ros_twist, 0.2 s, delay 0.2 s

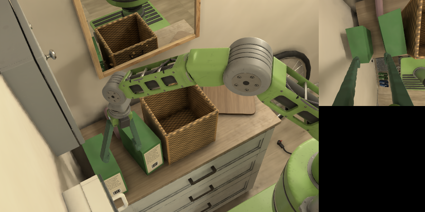R 525 559 256, -2 16 -99, 0 -99 -16, 104. Camera -107 649 1307, 56 -23 -80, -47 -88 -8

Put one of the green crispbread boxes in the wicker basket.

twist: {linear: {x: 0.091, y: 0.086, z: -0.016}, angular: {x: 0.10, y: 0.01, z: 0.01}}
gripper: {position: 0.104}
